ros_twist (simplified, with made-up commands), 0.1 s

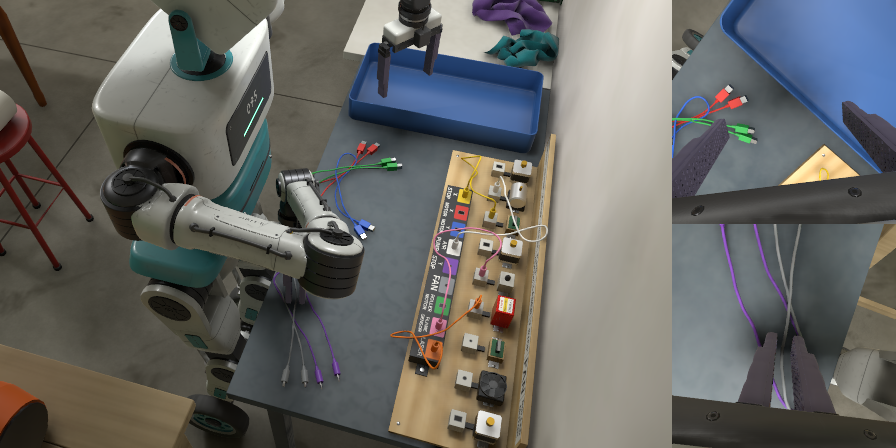R 246 -127 21, 7 -37 -93, -98 -19 1, 17. L 360 419 178, 0 0 -100, 65 76 0, 128. Base. Camera 484 -726 1124, -15 58 -80, 97 26 1

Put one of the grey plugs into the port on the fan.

right_twist: {linear: {x: 0.004, y: 0.002, z: -0.012}, angular: {x: 0.00, y: 0.00, z: 0.00}}
right_gripper: {position: 0.000}
left_twist: {linear: {x: 0.000, y: 0.000, z: 0.000}, angular: {x: 0.00, y: 0.00, z: 0.00}}
left_gripper: {position: 0.128}
cmd_vel: {linear: {x: 0.000, y: 0.000}, angular: {z: 0.00}}
